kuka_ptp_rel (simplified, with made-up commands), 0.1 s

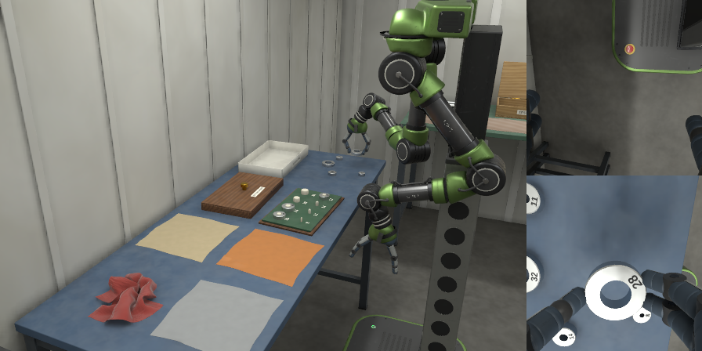R joints 50 -7 122 30 -91 131, 348 -458 949, -4 -1 -100, -99 -10 4, 47, tips 0 -33 145, 12 32 146, -12 32 146. L joints 0 -49 123 0 -103 -6, 116 212 804, 19 -6 -98, -98 7 -20, 126, tips 0 75 145, 12 -74 147, -12 -74 147. Torso joints 698. Base. Camera -122 1648 1690, 38 -85 -38, -91 -40 -1

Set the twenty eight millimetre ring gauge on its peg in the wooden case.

R: PTP_REL {A1 -2.99, A2 -1.34, A3 1.12, A4 -0.28, A5 0.79, A6 0.55}
R: GRIP(32.1)
